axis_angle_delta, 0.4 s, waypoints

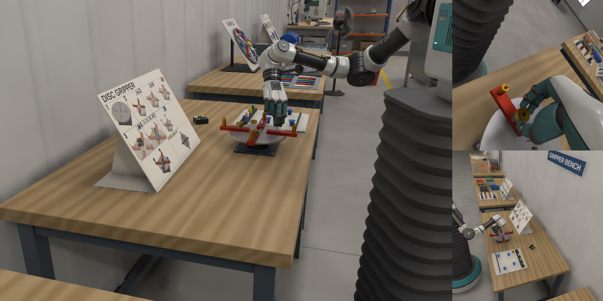R 387 -358 924, 5 2 -100, -5 100 2, 18, tips 15 27 124, 23 62 125, 6 59 125, -10 43 56, -22 42 51. Base. Camera 680 933 1327, -8 -93 -36, -100 9 1

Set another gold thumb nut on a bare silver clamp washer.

position: 0.1 0.0 -0.6; rotation: -0.79 0.61 0.01 0.3; gripper: 0.3; thumb: 0.1 0.9 -0.2; index: 0.0 -0.6 -0.1; middle: 0.1 -0.4 -0.3; ring: 0.0 -0.2 0.0; little: 0.1 -0.1 0.1
base: 0.0 0.0 0.0
